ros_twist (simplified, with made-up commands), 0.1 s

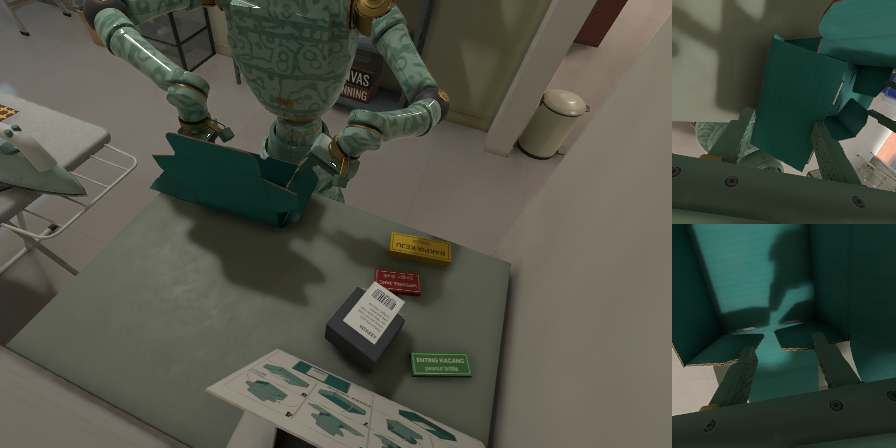R 540 -82 871, 6 0 -100, 100 0 6, 59. L 538 192 905, -3 -53 -84, -3 -84 54, 61. Base. Camera 1139 347 1532, -61 -8 -79, -22 97 6

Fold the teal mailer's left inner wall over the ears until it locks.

right_twist: {linear: {x: -0.013, y: 0.001, z: 0.001}, angular: {x: -0.01, y: 0.12, z: 0.01}}
right_gripper: {position: 0.059}
left_twist: {linear: {x: -0.003, y: -0.100, z: -0.040}, angular: {x: 0.00, y: 0.00, z: 0.00}}
left_gripper: {position: 0.068}
cmd_vel: {linear: {x: 0.000, y: 0.000}, angular: {z: 0.00}}
